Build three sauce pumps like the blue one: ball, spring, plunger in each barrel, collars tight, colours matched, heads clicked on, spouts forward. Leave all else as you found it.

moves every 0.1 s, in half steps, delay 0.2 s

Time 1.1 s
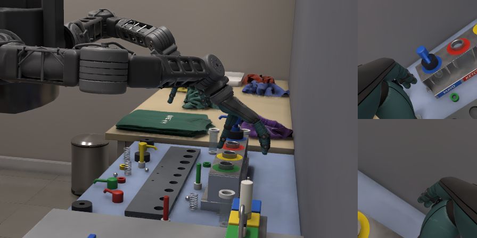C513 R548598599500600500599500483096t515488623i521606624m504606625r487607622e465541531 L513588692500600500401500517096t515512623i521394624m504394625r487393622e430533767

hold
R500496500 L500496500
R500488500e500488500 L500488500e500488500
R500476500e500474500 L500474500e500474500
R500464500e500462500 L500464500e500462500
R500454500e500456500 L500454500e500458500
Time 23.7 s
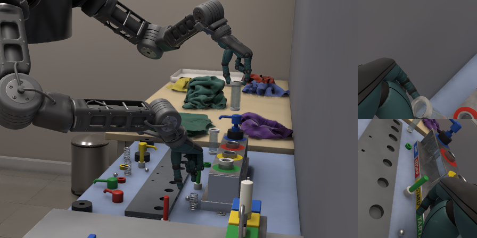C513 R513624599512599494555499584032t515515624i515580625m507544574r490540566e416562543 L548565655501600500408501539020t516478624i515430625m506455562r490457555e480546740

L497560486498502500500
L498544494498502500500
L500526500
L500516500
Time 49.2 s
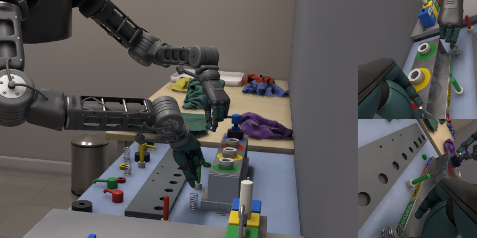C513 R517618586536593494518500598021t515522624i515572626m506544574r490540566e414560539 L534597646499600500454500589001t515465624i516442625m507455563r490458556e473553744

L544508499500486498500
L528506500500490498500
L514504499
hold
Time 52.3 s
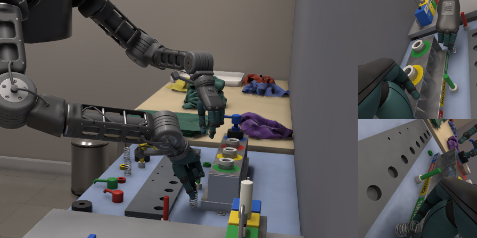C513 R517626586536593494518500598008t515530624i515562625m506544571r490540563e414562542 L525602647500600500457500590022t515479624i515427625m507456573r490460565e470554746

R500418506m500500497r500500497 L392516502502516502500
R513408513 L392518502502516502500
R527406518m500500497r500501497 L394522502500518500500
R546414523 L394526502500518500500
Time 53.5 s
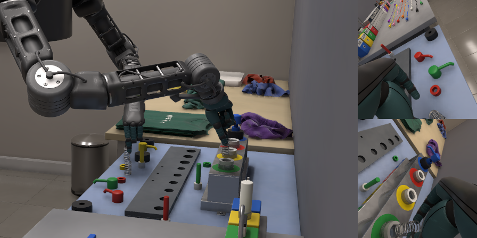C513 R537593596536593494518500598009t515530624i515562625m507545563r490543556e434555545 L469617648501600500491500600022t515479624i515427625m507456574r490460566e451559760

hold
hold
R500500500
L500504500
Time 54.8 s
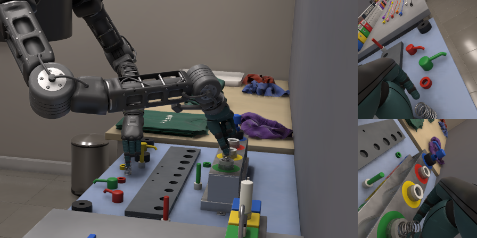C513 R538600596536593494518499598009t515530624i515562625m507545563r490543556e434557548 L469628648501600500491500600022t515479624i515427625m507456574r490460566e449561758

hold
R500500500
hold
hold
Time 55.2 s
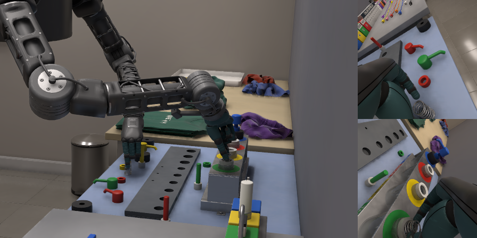C513 R538603597536593494518499598009t515530624i515562625m507545563r490543556e434558549 L469629648501600500491500600022t515479624i515427625m507456574r490460566e448562758

Rt501505499i501495499 L500498500500502500500t500496500i500505500
Rt500501500i500499500
Rt500498500i500502500 Lt500496500i500505500
R498498498t500496500i500504500 Lt500496500i500505500
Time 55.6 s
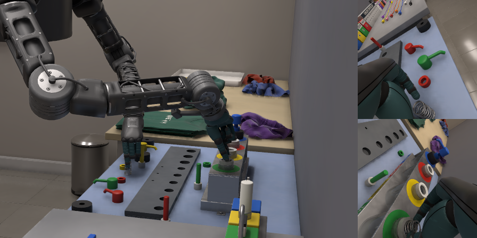C513 R538603597536593494518499598009t515530624i515562625m507545563r490543556e434558549 L469629648501600500492500600020t515478624i515429625m507456574r490460566e449562758

R494492494500500504500t500493500i500508500m500500502r500499502 Li500505500
R487486485502500506500m500501504r500498506 Lt500497500i500505500
R472484468503500510500t500497500m500498508r500497507 Lt500496500i500506500
R456490449503500514500m499498508r500498506 L500498498t500496500i501506500
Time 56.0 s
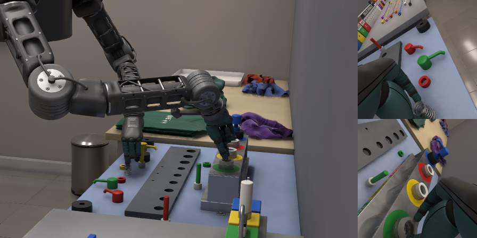C513 R537602596535593494518500598018t515524624i515569626m507545564r490542557e434557547 L469629648501600500492500600011t515472624i515436626m507456574r490460566e449561758

R441494432503500516500r500499504 L498492498t500498499i501504498
R431498423503500518500m500500502r500500503 L502486498500498500500t500493498i501507497m500500498r500500498
R428504419503500518500m500501502 L514478501500492500500t501488497i501511496m500500497r500500497
R428510419503500518500 L530470500500486500500t501488497i501510497m500500497r500500497
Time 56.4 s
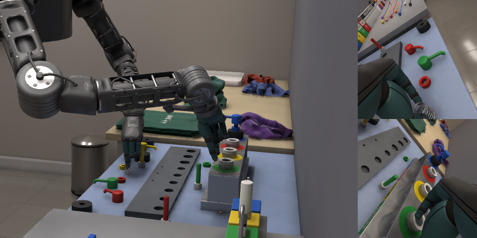C513 R529600586527596495518499598020t515522624i515571626m506543572r490540564e428555541 L469628648501600500492500600010t515472625i516439626m507456574r490460566e449561758

R429514421503500518500m500500501 L552460500500480500500t501488497m500500497r500500497
R431518423505500518500 L572454497500476500500m500500497r500500497
R441524432503500516500 L590448496500474500500i502511497m500500497r500500497
R452528442503500514500 L598448497500474500500
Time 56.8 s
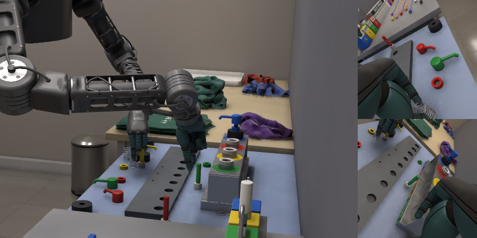C513 R512602569514599497519500598021t515522624i515572626m506544574r490540566e417551532 L475622648501600500483500599008t515471624i515439625m507456571r490460563e450561758

R467528462501500512500 L600448497500476500500m500500497r500499497
R480526476501500508500 L602450497500476500500e542488477
R491522489502498506500 L604452497500476500500m500500497r500499498
R496514496 L604454497500476498500
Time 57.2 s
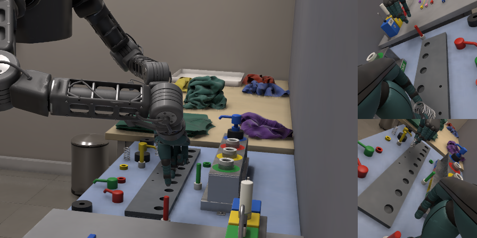C513 R501608556503600500519500598021t515522624i515572626m506543574r490540566e410549528 L497609647500600500463500593008t515471624i516439625m507456567r490459558e458559754

R500506498 L602456497500474498500m500500497r500499498
L602458497500474500500
L604460497500474500500
L604464497500474498500
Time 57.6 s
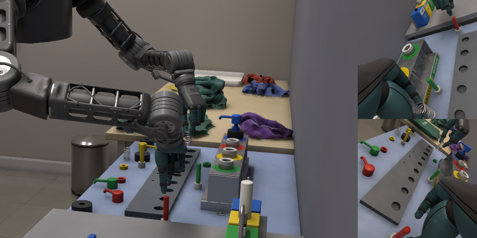C513 R500611555501600500518499598021t515522624i515572626m506543574r490540566e411549529 L520600647500600500446500584008t515471624i516439626m507456564r490458556e467557747

L594474497500474498500
L578484498500476500500
L556496498500480500500
L536504499500484498500
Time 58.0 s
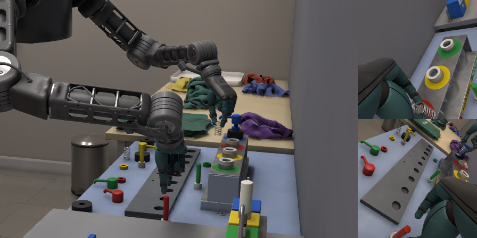C513 R500611555501600500518500598021t515522624i515572626m506543574r490540566e411549529 L541593646500600500431500573008t515471624i516439626m507456563r490458556e474554738

L518510499502490498500
L506510500
L502506500500498500500
hold
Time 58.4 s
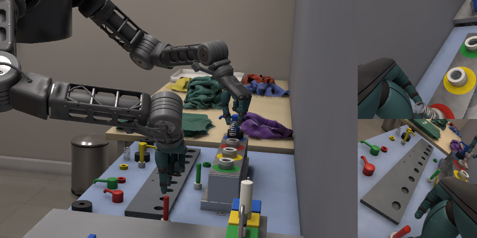C513 R500611555501600500518500598021t515522624i515572626m506543574r490540566e411549529 L547593646500600501424500565008t515471624i516439625m507456563r490458556e475554734

hold
hold
Rt500496501i500505501m500500504
Rt500486502i502516502m499504521
Rt500475500i505526500m498525542
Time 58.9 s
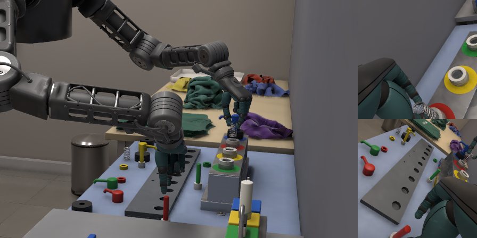C513 R500611555501600500518499598022t515521625i515573626m506543575r490540566e411549529 L548594646500600501424500565008t515471624i516439625m507456563r490458556e475555734

Rt500472498i505527497m499548544
Rt500480497i506517497m501556526 Lt502489497m500499500r500499500
Rm502535507
Rm501518499
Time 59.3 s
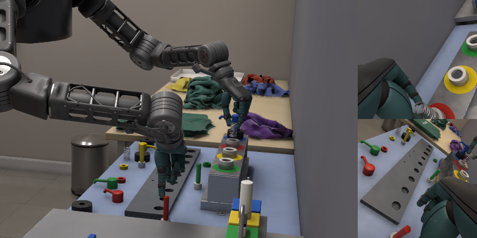C513 R500611555501600500518499598091t515491624i521604625m505589626r490540566e411549529 L548594646500600501424500565008t515471624i516439626m507456563r490457556e475555734

hold
hold
R500500504t500513501i500492501m500490500 L500504502
R502500506t500516501i500488501m500487500 L500508504
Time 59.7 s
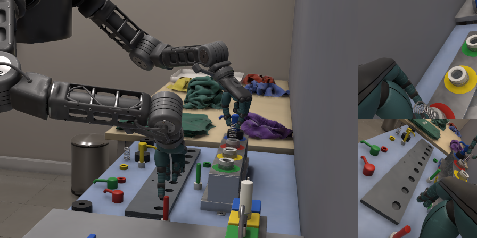C513 R500611555501600500518499598096t515488623i523606624m506606625r490540566e411549529 L548594646500600501424500565009t516471624i516439626m507455563r490457556e475555734

R502502506500502502500t500514500i500487500m500487500 L500514502
R502502504t500512500i500489500m500487500 L502520500
R500502502t500515500i500488500m500488500 L500528500
R500502502t500515500i500488500m500488500 L500534500
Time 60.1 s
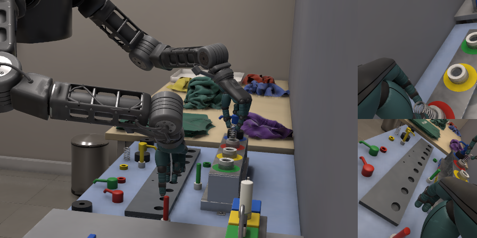C513 R500611556501600500519500598072t515505624i523591625m506592625r490540566e411549529 L548596646500600500424500565009t516471624i516439626m507455563r490457556e475555734

R500504502t500512500i500489500m500488500 L500528500
Rt500509500i500488500m500488500 L500518500
R500502498t501500500i500495500m500495500 L500510500
Rt500503499i500497499r500500499
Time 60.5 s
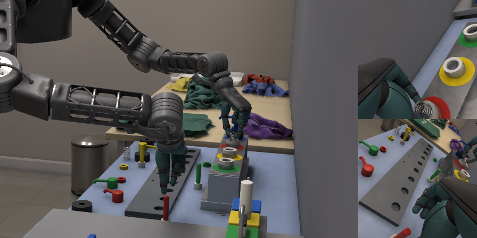C513 R500612556500600500519500598040t515521624i523576626m506575625r490540566e411550529 L548602647500600501424500565009t516471624i516439626m507455563r490457556e473556734

R500504500t500502500i500495500m500496500r500500501
R500504500
R500510500t500499500i500499500m500499500r500500501
R500518500t500504499i500499499m500498499r500500499
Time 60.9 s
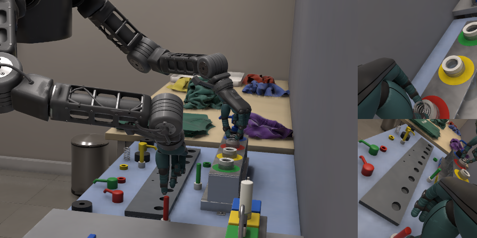C513 R500612556500600500519500598030t515525624i523569625m506570625r490540566e412550529 L548603646500600501424500565009t516471624i516439626m507455563r490457556e473557733

R500530502t500502500i500499500m500499500
R500534502t500503500i500498500
R500530500t500505499i500496499m500497499r500501498
R500520498t500499500i500501500m501500500r500500501
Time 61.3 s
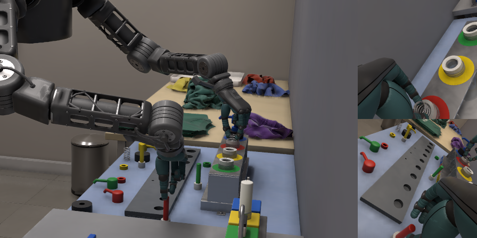C513 R500618556500600500519500598025t515527624i523567625m506568625r490540566e412552531 L548603647500600501424500565009t516471624i516439626m507455563r490457556e473557733

R500512500t500498501i500502501r500500501
R500506500m500501501
hold
hold
